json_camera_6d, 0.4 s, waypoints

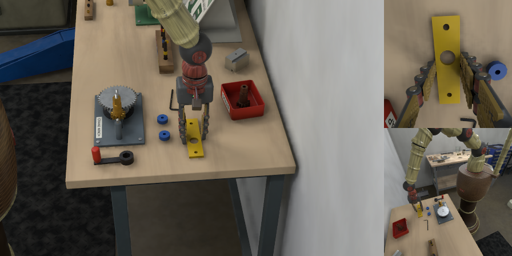R 4 14 1740, -2 75 66, -99 6 -9, 39. Camera 1181, 1 -75 -66
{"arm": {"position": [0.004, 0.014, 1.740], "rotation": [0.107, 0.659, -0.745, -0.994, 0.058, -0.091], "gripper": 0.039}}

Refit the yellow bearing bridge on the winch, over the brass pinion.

{"arm": {"position": [-0.097, -0.088, 1.688], "rotation": [0.107, 0.659, -0.745, -0.994, 0.060, -0.090], "gripper": 0.028}}
